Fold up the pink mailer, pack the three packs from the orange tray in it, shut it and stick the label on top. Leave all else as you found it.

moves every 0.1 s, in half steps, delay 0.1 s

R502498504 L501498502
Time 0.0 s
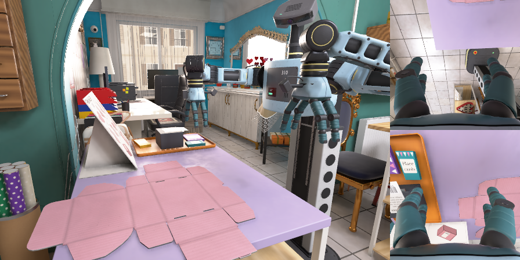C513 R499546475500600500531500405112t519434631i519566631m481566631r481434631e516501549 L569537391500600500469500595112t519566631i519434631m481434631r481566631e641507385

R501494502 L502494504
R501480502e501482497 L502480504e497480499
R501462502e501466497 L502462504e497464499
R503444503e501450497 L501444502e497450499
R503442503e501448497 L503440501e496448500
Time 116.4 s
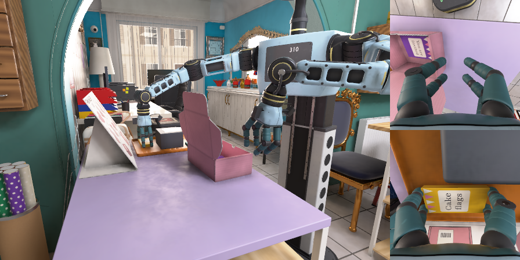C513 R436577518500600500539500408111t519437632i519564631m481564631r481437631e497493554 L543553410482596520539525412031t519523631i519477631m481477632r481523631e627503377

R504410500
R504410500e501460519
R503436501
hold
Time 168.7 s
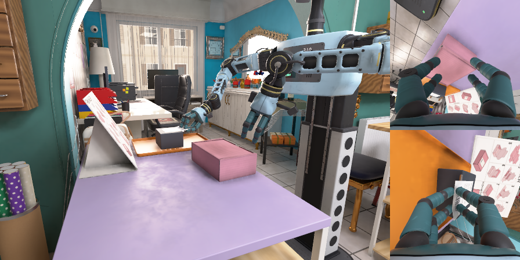C513 R485564524432553450457415469000t518493632i519509632m481510631r481493632e552489605 L544546424477594527451513414053t519535631i519466631m481466631r481534631e625492376

Rt500503499i500495498m500496499r500505498
Rt500509495i500486493m500488494r500514492
Rt500514492i500477488m500481489r500522487
R502498499t500515491i500475486m500478487r500524485
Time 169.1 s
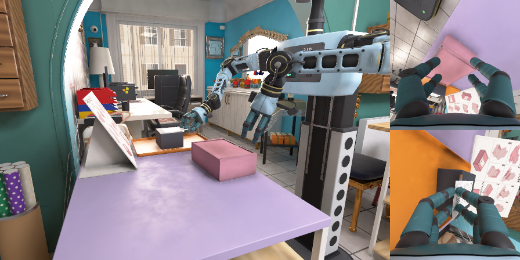C513 R485564524432553450457415469000t518495630i519508631m481508631r481495631e552489605 L544546424477594527451513414053t519535631i519466631m481466631r481534631e625492376

R502490499t500514492
R499478498i500476487
R497464497t500513493
R491452495i500477487
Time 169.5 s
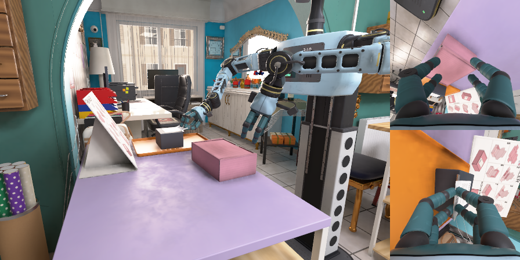C513 R485560523432553450457415469000t518496629i519507631m481507630r481496631e553488606 L544546424477594527451513414053t519535631i519466631m481466631r481534631e625492376

R482438492
R469424489
R458412483
R451404481
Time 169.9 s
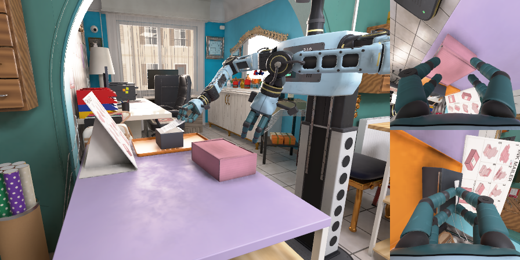C513 R479548521432553450457415469000t518496629i519507631m481507630r481496630e555487607 L544546424477594527451513414053t519535631i519466631m481466631r481534631e625492376

R448406480
R456414482
R470440486
hold
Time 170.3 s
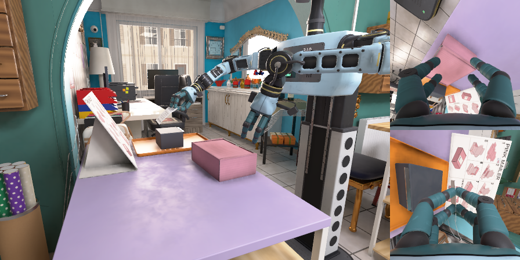C513 R472536518432553450457415469000t518496629i519507631m481507630r481496630e553485606 L544546424477594527451513414053t519535631i519466631m481466631r481534631e625492376

hold
hold
hold
Rt501512494i500476486r500522487
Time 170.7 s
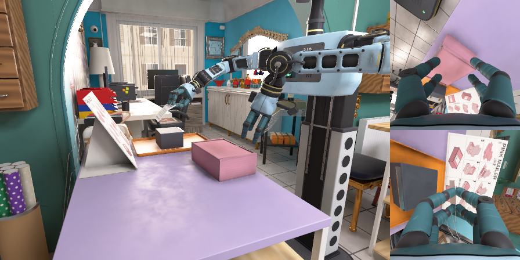C513 R471534518432553450457415469000t518496629i519507631m481507630r481496630e553485606 L544546424477594527451513414053t519535631i519466631m481466631r481534631e625492376

R513494479 L485502506495512498500t500488500i500512500m500512500r500488500
R534484440500498500500 L457508516482534492500
R556478405e453488465 L425516527469558489500t500488500i500512500m500512500r500488500e426502524
R570480387 L404520534460574486500t500488500i500512500m500513500r500488500e344496582
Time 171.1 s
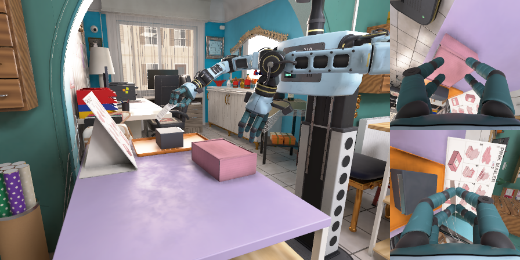C513 R477532508432553449457415469000t519496630i519507631m481507630r481496630e549485603 L536548426486597521434507425029t519522631i519477631m481477631r481523631e615493379

R580486385500498500500 L398520536457578485500t500489500i500512500m500512500r500488500e346486599
R588494390500496500500 L405518537457574485500t500498499i500504499m500505498r500496499
R598502397 L432510528468558490500t500494498i500510497m500511497r500490497
R604508401e433504417 L462504518t500499500i500502500m500502500r500498500
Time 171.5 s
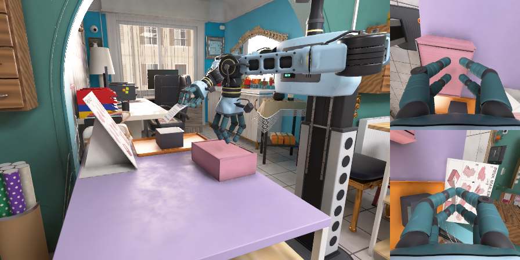C513 R490531492433553449457415468000t519496630i519507631m481507630r481496630e539484593 L522551431500600504411502454014t519516630i519485630m481486630r481515630e591491395

R606516402500496500500e434510404 L487500505491514499500t500494499i500507498m500508498r500493498
R609524403e436516392 Lt500493498i500510496m500510496r500490496
R608530405e441522379 Lt500500501i500501500m500501500r500499500
R608532410 Lt500498500i500505499m500504499r500496499
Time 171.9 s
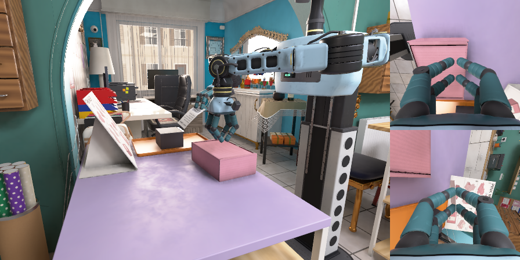C513 R508535475433553448458415467000t519496630i519507631m481507630r481496630e528486576 L520551431501600500408501460000t519509629i519494628m481494628r481508628e589490398

R604536416500498500500 Lt500502501i500497502m500498502r500503502
R600540422 Lt500502501i500495502m500495502r500504502
R583546435501498497500m500478487e488542392 Lt500502501r500504502
R562552457502498490500 Li500496502
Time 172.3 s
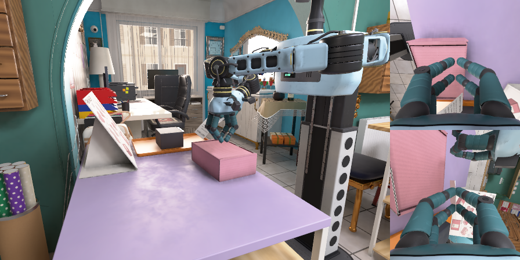C513 R525542462434554448458416467000t519496630i519507631m481507630r481496630e523494554 L520551431500600500408500460006t519512631i519490630m481490630r481511630e589490398

R538556478506498482500 L495502515
R520558492511498474500 L483508542503500497500
R509556501515498463500t500511495r500521488 L472516568503500492500
R503552503520500455500 L463520583504500490500
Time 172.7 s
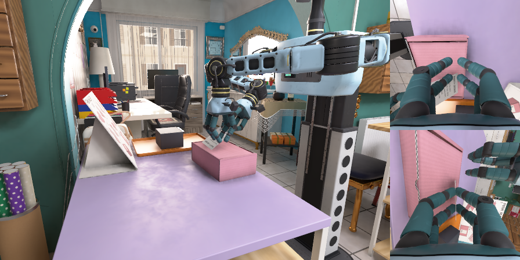C513 R530552459442565450448424462000t519496630i519506631m481507630r481496630e524498549 L517553436502600501409503460008t519512631i519488631m481488631r481512631e585491403

R499542503518500456500e499490507 L466524579
R500528500515500463500e497488503 L476528566503500497500
R502516499509500475500e497488503 L488530548
Re499494503 L497534534500500500500
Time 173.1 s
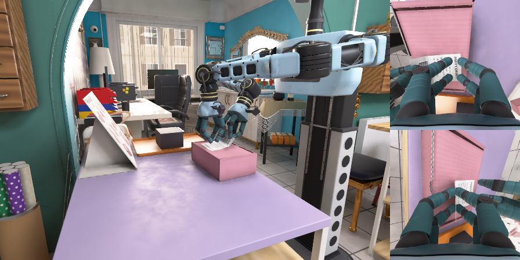C513 R530559459459581458432442455000t519495630i519506631m481507630r481496630e523496550 L512558449507600503409507460008t519512631i519488631m481488631r481512631e579494416

L503532523
L504528514
L504520505
L504512500
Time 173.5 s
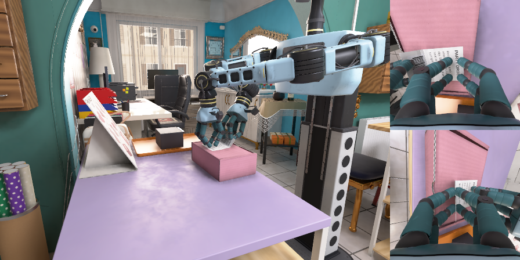C513 R530559459460582458431443455000t518496630i519506631m481507630r481496631e523496550 L512562451506600503409507460008t519512631i519488631m481488631r481511630e578496419

L504508500
hold
Lr500502502
hold
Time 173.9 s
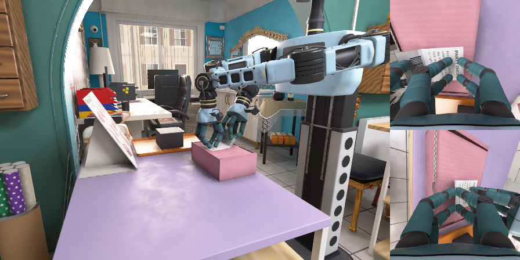C513 R530559459460582458431443455000t518496630i519506631m481506630r481496631e523496551 L512562451506600503409506460008t519512631i519488631m481488631r481511630e578496419

hold
Rt500506497i500488494m500489494r500512494
Rt500499500i500499500m500501500r500501500 Lr500503502
Rt500498500i500502500m500502500r500498500
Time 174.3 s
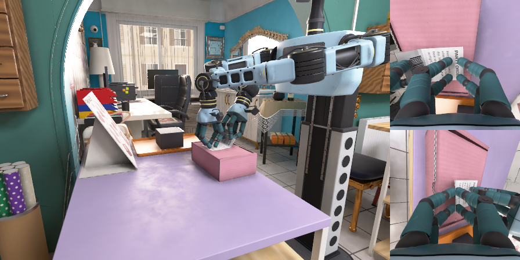C513 R530559459460582458431443455000t518495630i519507631m481507630r481495631e523496551 L512562451506600503409506460008t519512631i519488631m481488631r481510630e578496419

Rt500495500i500504500m500504500r500496500 Lt500501501
Rt500489500i500511499m500511500r500488499 Lr500504503
Rt500486501i500510500m500509501r500486500
Rt500487501r500486499 Lr500505503
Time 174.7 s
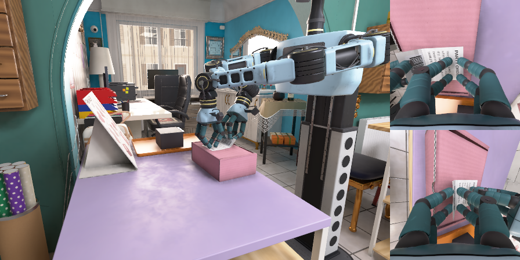C513 R530559459460582458431443455013t518486630i519515631m481515631r481486631e523496550 L512562451506600503409506460008t519512631i519488631m481488631r481511631e578496419

Rt500490501r500490499 Lr500505502
R503500501502500499500 Lt500501500
R508500503502500495500t500502500i500496499m500495499r500504499 Lr500506502
R518500508504500490500t500510497i500487495m500487495r500515496
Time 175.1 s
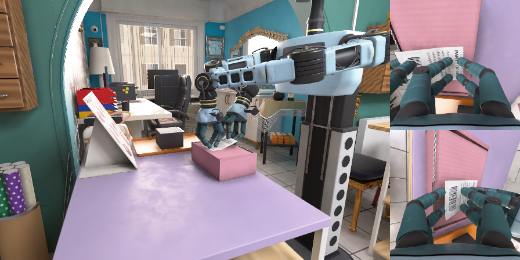C513 R530559459461582458431444454024t518477631i519518631m481517631r481479630e523496550 L512562451506600502409506460008t519511631i519488631m481488631r481510631e578496419

R531498513506500484500t500516495i500479491m500479491r500523492 Lr500507502
R544498518508500484500t500514495i500480491m500480490r500521492
R554498521506500484500t500506498i500490496m500490496r500510497 Lt500503501r500509502
R557496522504500490500t500501501i500499501m500494499r500506499 Lr500508502
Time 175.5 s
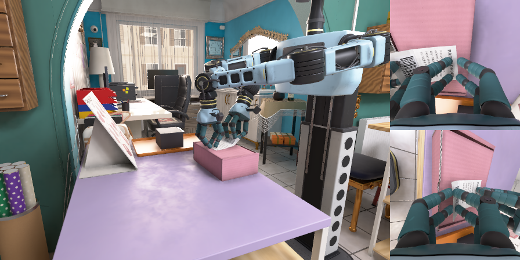C513 R538559463469587462426453452000t518490627i519503625m481505627r481493627e523496551 L512563451506600503409507460008t519512631i519488631m481488631r481511631e578496419

R557490522t500498502i500503503m500500501r500501501 Lr500508502
R549486519500500500500t500497502i500505503m500501501r500499501
R537484515500500504500t500497501i500505502m500503501r500498501e498494494
R512486530500500500500t500496501i500506502m500503501r500497501 L506498498499500503500t500502501
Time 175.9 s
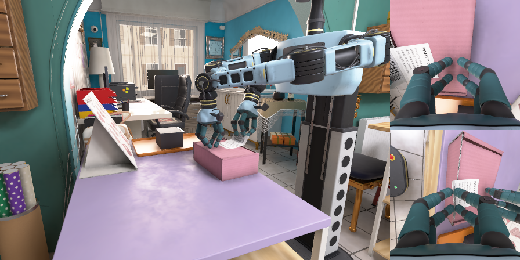C513 R545557466469587462426453452004t518487629i519507628m481507629r481491629e523496551 L512563451506600502409507460008t519512631i519488631m481488631r481511631e578496419

R480486556503500492500t500494502i500511503m500512503r500488503 L512484502496500510500r500508502
R453484589508500484500m500510502r500487502 L527476508495500513500r500507502
R437480613510500478500t500497501r500488502 L550478522t500499500r500502501
R433480619510500476500r500492501 L558494524r500496499
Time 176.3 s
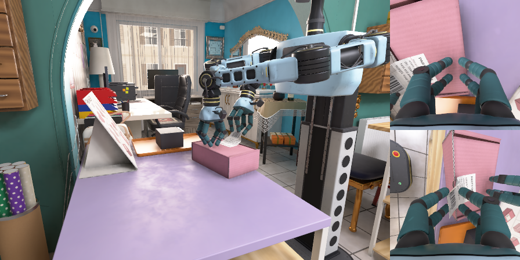C513 R537555481477591466422462450020t518481631i519517631m481517631r481481631e525492568 L517560453500600500408500460009t519513631i519488631m481488631r481518633e580495413

R436482611510502478500e552464626 L544510518r500494499
R450486583508502484500i500501500e545470587 L525520509e504504494
R470492547504502490500t501503500 L512520502r500497499
Rt501504499 L506514500
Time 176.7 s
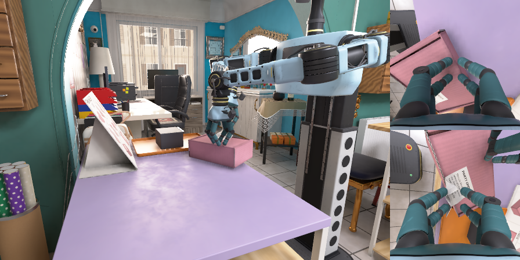C513 R530553493485594469419470449021t518481631i519518631m481518631r481478632e533487586 L521562455500600500408500460008t519512631i519488631m481488631r481513632e582496410

Rr500499500
Rr500501500 L507498501
Rr500502500 L512484502500500500500
R502498499r500503499 L525476509r500499500
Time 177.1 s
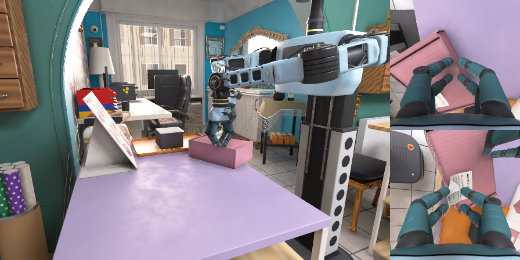C513 R529553494486594469419471450018t519483631i519518631m481518631r481478632e533487586 L521562455500600500408500460008t519512631i519488631m481488631r481513631e582496410

Rr500503499 L543478515
Rr500503499 L548494517
Rt500499501r500503500 L538510512
Rr500503500 L520520507
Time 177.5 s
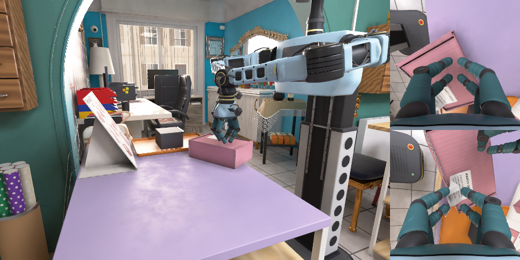C513 R529552494486594469419471450019t519483631i519518631m481518631r481481631e533487586 L528560458499600500408499460008t519512631i519488631m481488631r481512631e584495406

L510520502
Rt500499500 L505516502
hold
L504492500
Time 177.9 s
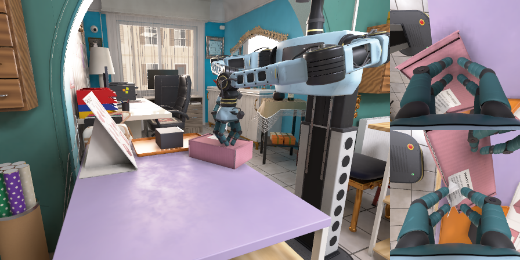C513 R529552494486594469419471450020t519482631i519518631m481518631r481482631e533487586 L529563458500600499408499460008t519512631i519488631m481488631r481512631e584496406

L504472500
Rt499500500 L506452493503496501500
L509442481505490502500
Rt499500500 L529442440518472506500
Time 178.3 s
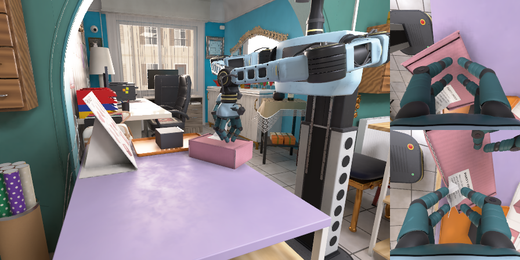C513 R529552494486594469418471450020t518482631i519518631m481518631r481482631e533487586 L530555457499600501410499457008t519512631i519488631m481488631r481512631e585494404

L554446380534442510500e620490366
L576454334547420515500e682496340
L586460315552408515500
L574470350542424513500
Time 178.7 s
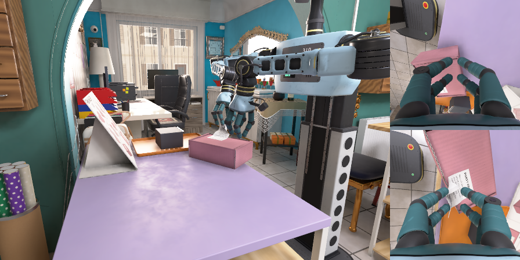C513 R529552494486594469418471450020t518482631i519518631m481518631r481482631e533487586 L539548435486597521432506427008t519512631i519488631m481488631r481512631e611493381

L547482409525454507500
L520494464510480502500
hold
Rt501500500r500499500 L500500500
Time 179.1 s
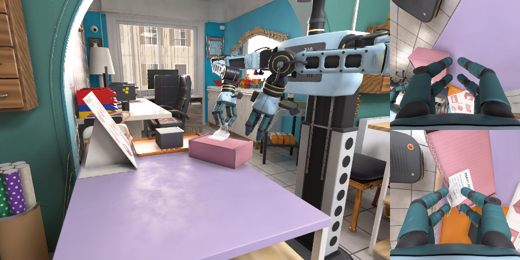C513 R529552494486594469419471450020t518482631i519518631m481518631r481483631e533487586 L545546424478594528448512416008t519512631i519488631m481488631r481512631e626493376

hold
L504498500
hold
hold
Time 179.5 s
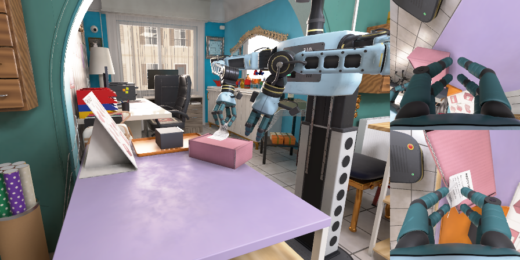C513 R529552494486594469419471450020t519482631i519518631m481518631r481482631e533487586 L545546424478594527448513415008t519512631i519488631m481488631r481512631e626493376

hold
Rt500501500
hold
Lt500502500i500498500m500498500r500502500
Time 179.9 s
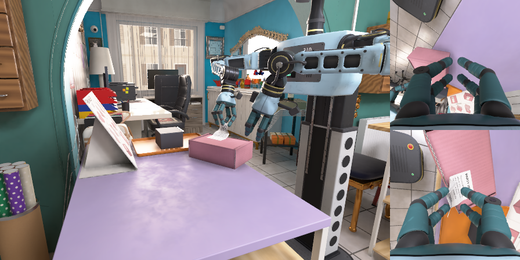C513 R529552494486594469419471450019t519482631i519518631m481518631r481482631e533487586 L545546424478594527448513416008t519512631i519488631m481488631r481512631e626493376

Rt499500499 L499502518497502497500t500514500i500486500m500486500r500514500
L492506542491504495500t500524500i500474500m500474500r500526500
L483508570485508491500t500523500
L480508586482508488500
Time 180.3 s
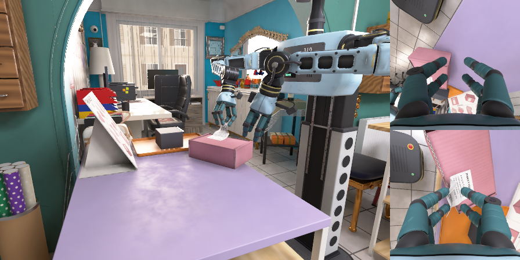C513 R529552494486594469419471450019t518482630i519518631m481518631r481482631e533487586 L543547431482596523446510416052t519535632i519466632m481466631r481534631e620493377

L478508598479510487500e390496552
Rt500500501 L478510602478510488500
L478512602477510486500
Rt501500501 L478512602479510487500
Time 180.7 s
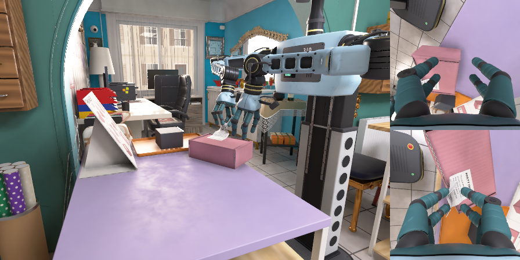C513 R529552494486594469419471450020t518482631i519518631m481518631r481482631e533487586 L539549446491599513442505418060t519538631i519462631m481462631r481538631e601493387

R503498501499494503500 L480512593480510489500
R504498500499488503500 L483516583483508490500
R504498498498482505500 L487518564486506493500
R506498498496480506500t500499500 L491518547490504496500
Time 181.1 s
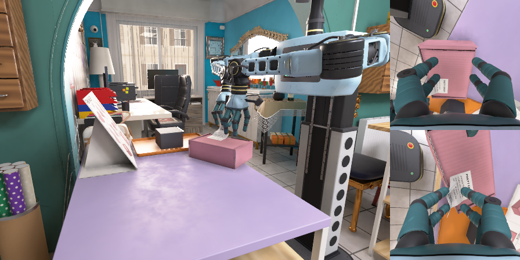C513 R529552494486594468423469444019t519482631i519518631m481518631r481482631e534487587 L535552461499600502438501421060t519538631i519462631m481462631r481538631e587493401

R505498496495476509500r500501500 L496524528
R505496496495476509500 L501530513497502499500
R506496498495474509500 L503536503
R506496498494474507500 L502538499
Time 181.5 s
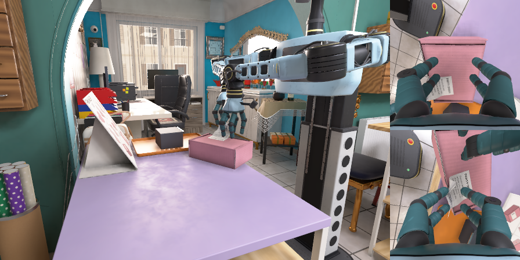C513 R530552494487592463433464435020t519481631i519518631m481518631r481482631e535487589 L535558464500600500438500422060t519538631i519462631m481462631r481538631e584495406

R506498498494476507500 L502534499
R506498498494476507500t499501499 L502526499
R504498498496480506500r500499500 L502518499
R504498498496482506500 L504512498
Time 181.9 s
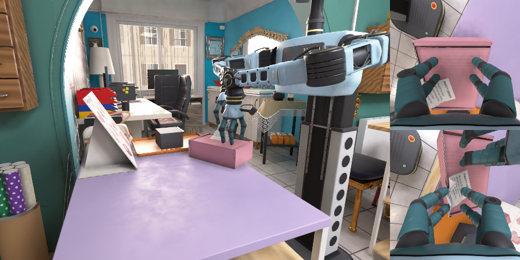C513 R530552493489590458443460428020t518482631i519518631m481518631r481483631e537487591 L535562464500600500438500422060t519538631i519462631m481462631r481538631e584498406

R503498497498488505500 L504508498
hold
R504498498
hold
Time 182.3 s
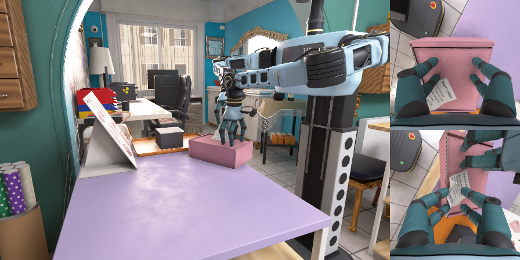C513 R530551493489590457448458426019t518482630i519518631m481518631r481482631e537487592 L535563464500600499438500422060t519538631i519462631m481462631r481538631e584498406

Rt501500501
hold
Lt500500499
hold
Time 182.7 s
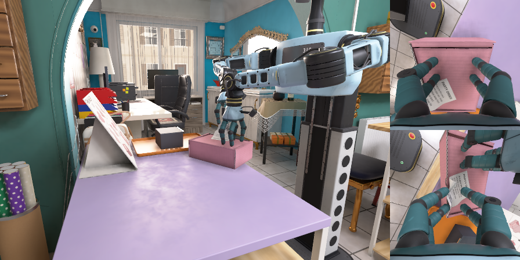C513 R530551493489590457448458426019t519482631i519518631m481518631r481482631e537487592 L535563464500600499438500422060t519538631i519462631m481462631r481538631e584498406

Rt500499500
hold
Lt500500501
R503500497
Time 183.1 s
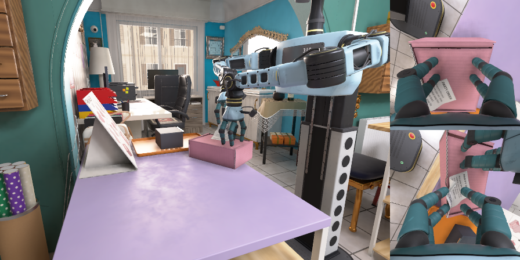C513 R530551493489590457448458426020t519481631i519518631m481518631r481482631e537487592 L535563464500600500438500422060t519538631i519462631m481462631r481538631e584498406

hold
hold
R502498499t499501500
R500494500 L502502499
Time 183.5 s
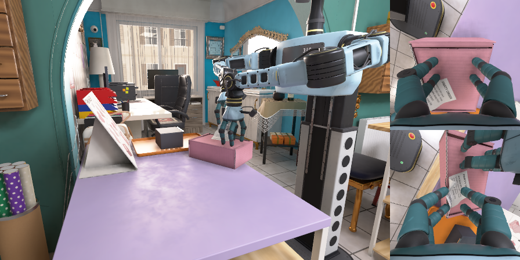C513 R530552493489590457448458426020t519481631i519518631m481518631r481482631e537487591 L535563464500600499438500422060t519538631i519462631m481462631r481538631e584498406

R497484499500502500500t499501499 L502504499
R494472496500506500500r500501500 L502506499
R491462493500508500500
R488456492500508500500 Lt500500499
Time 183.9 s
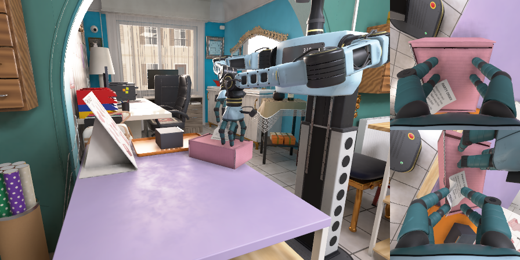C513 R529547492488590457445458428019t518482630i519518631m481518631r481482631e537486591 L535563464500600499438499422060t519538631i519462631m481462631r481538631e584498407

R486456493502510499500
R484458494500510500500t501500501 L501506497
R486466493500512500500 L500506494502502499500
R486474493498512501500t501499501r500499500 L497504488502506499500t500500501
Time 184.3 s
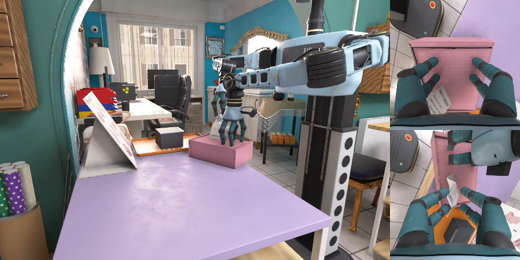C513 R526541491486590458441458431019t519482631i519518631m481518631r481483631e536484590 L535563463499600499437499422059t519538630i519462631m481462631r481537630e584498406

R488486488499512503500e490488487 L493504479502510499500r500501501e503494492
R490492480498514505500 L489504468502514499500t500501501
R492496471497516508500 L484506457502518499500t500504501
R495496463496518510500 L481506449502522499500r500503501
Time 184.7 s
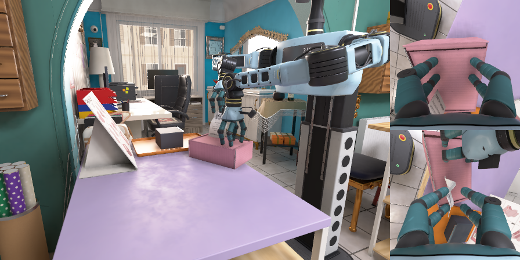C513 R524539489480589458437456436020t519482632i519518631m481518631r481482631e534482587 L533563460499600499432499427056t519534631i519462631m481462631r481535631e585497405

R499498455495520513500t500500499 L476506443501526497500t500506501r500504501
R500498448494522516500 L475506441501530497500t500506501r500504501
R500498444492522516500 L475508439501530497500t500506500r500504500
R501498441491522519500t499500500 L475508441502530499500t500506500r500504500
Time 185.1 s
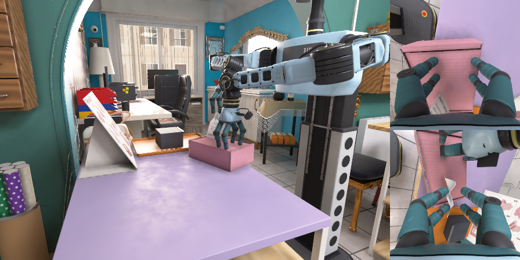C513 R524539481468585459433449446020t519482631i519518631m481518631r481482631e529483578 L529563451500600500421499439059t518537631i519462631m481462631r481537631e587496402

R503498440491522519500 L476508443502528499500
R506498441491522519500 L475508445500526500500
R507498443490520517500 L478508453500522500500r500504500
R506498448490518517500t500501500e483510423 L484508461499518498500
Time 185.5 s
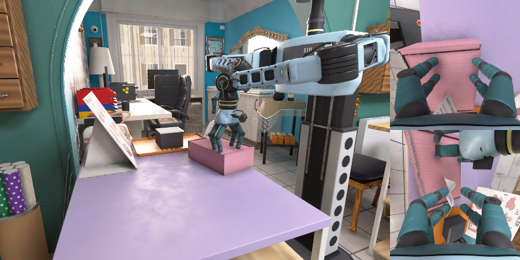C513 R524538471454579459433439457020t518482631i519518631m481518631r481482631e524485565 L525563442499600500412499453061t518539631i519462631m481462631r481538631e588495400

R503500455493516514500e488506429 L488506472501512497500
R502500464494514511500 L492506482501508497500t500503500
Lt500502500
R502498490 L499508492
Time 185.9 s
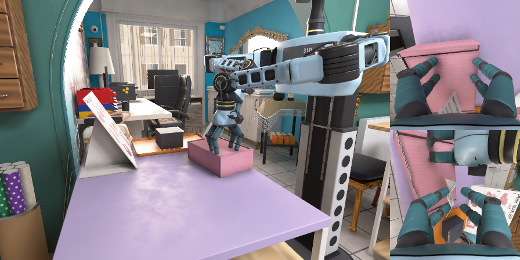C513 R524538465446574461434433466019t518482631i519518631m481518631r481482631e522487555 L523563439499600500409499458063t518541631i519462631m481462631r481538631e588495400

Lt500498500r500503501
Rt501500501 L503506497t500497500
Rr500501500 Lt500499500
Lt500497500i500506500m500506500r500496501
